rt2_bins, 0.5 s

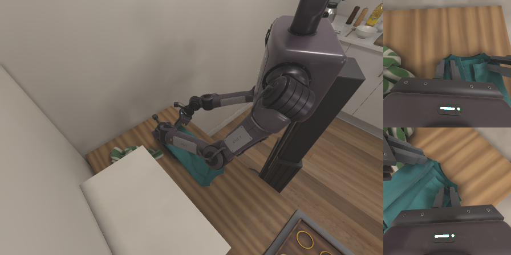R 541 -55 864, 53 22 -82, 38 -92 0, 14. L 610 44 864, 43 -38 -82, -66 -75 0, 13. Base. Camera 193 654 1725, 22 -62 -75, -95 -30 -3

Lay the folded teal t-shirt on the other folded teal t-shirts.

0 128 128 128 128 128 128 200 128 128 128 128 128 128 200 128 128 128
